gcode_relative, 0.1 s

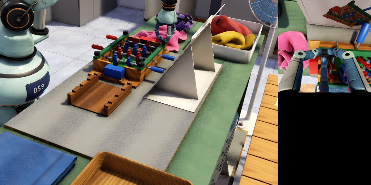R 402 493 105, 0 0 -100, -42 -91 0, 19, tips 0 -18 145, 14 10 145, -16 7 146. Base. Camera 885 -962 726, -32 79 -52, 91 41 6

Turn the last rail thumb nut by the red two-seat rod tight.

G91 G1 X0.0 Y0.0 Z0.0 A0.0 B0.0 C0.0 S3.9
M100 (thumb) 0.0 -3.3 2.5
M100 (index) 4.7 2.6 3.0
M100 (middle) -5.0 3.4 4.2
